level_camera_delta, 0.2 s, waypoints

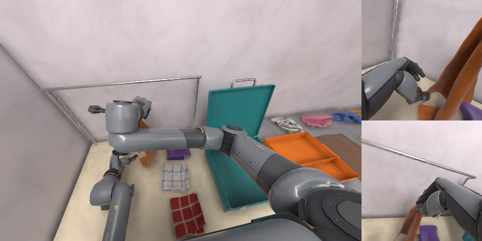R -181 349 382, -26 91 32, 28 -25 93, 0, tips 17 37 124, 24 51 125, 6 51 126, -13 48 121. L -256 564 324, 44 57 69, 78 14 -61, 41, tips 17 -18 124, 26 -76 125, 6 -76 125, -15 -76 121. Base. Head -10 45. Camera 681, 0 71 71, 100 0 0

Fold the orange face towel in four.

R501500500500500500500t502522492i499488495m500492495r500500500 L503504500500494500499t500500500i500500500m500500500r500499500 B500500500
